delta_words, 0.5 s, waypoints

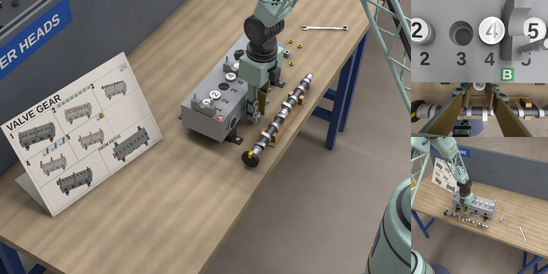R 161 1396 1375, 0 100 0, 62 0 78, 33. Camera 1438, 0 74 67, 100 0 0

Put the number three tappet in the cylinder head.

R right 6 up 2 near 26 tipaway 0 close 33
